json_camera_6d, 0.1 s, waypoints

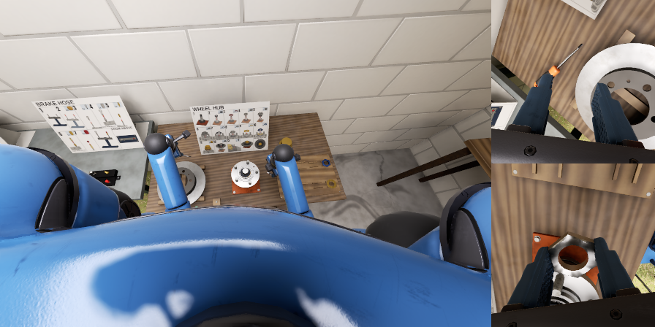R 132 34 817, -3 31 95, 41 87 -28, 45. L -318 -64 760, -12 0 99, 42 91 6, 44. Base. Camera 917, 0 -40 -92
{"right": {"position": [0.132, 0.034, 0.817], "rotation": [0.910, -0.386, 0.152, 0.414, 0.868, -0.276], "gripper": 0.045}, "left": {"position": [-0.318, -0.064, 0.760], "rotation": [0.899, -0.424, 0.110, 0.420, 0.906, 0.057], "gripper": 0.044}, "base": [0.000, 0.000, 0.000]}

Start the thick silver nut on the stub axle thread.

{"right": {"position": [0.104, 0.027, 0.803], "rotation": [0.706, -0.664, 0.245, 0.707, 0.678, -0.201], "gripper": 0.035}, "left": {"position": [-0.317, -0.064, 0.760], "rotation": [0.899, -0.424, 0.110, 0.420, 0.906, 0.056], "gripper": 0.044}, "base": [0.000, 0.001, 0.000]}
